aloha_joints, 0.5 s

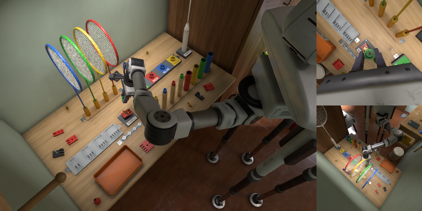R joints -27 106 103 110 99 75 79, 738 -187 154, 33 9 -94, 27 -96 0, 30. Torso joints 612. Base. Camera 574 429 1092, 0 -52 -85, -100 0 0
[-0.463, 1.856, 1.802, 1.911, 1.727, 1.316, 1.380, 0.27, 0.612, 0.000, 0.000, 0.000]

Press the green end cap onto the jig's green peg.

[-0.153, 1.822, 1.815, 1.796, 1.709, 1.397, 1.204, 0.18, 0.612, 0.000, 0.000, 0.000]
